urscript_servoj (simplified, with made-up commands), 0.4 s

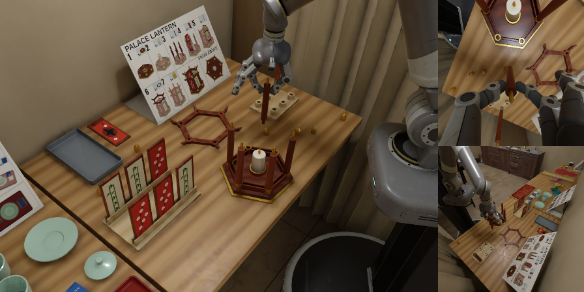R joints 4 19 -33 115 -2 58 -60, 458 -254 218, 1 -1 -100, 100 1 1, 16, tips 0 -21 175, 30 96 175, 0 18 178, -30 95 176. Torso joints 757. Base. Camera 457 806 969, 10 -71 -69, -99 -16 2
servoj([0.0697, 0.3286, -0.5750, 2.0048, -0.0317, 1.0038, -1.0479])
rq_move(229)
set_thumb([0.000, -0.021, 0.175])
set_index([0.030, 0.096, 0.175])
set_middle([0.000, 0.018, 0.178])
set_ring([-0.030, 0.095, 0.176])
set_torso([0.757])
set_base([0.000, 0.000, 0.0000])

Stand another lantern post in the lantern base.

servoj([-0.1168, 0.3196, -0.5667, 2.0347, -0.0248, 0.9784, -0.8515])
rq_move(254)
set_thumb([0.000, -0.014, 0.173])
set_index([0.030, 0.096, 0.176])
set_middle([0.000, 0.006, 0.174])
set_base([0.000, 0.000, 0.0001])
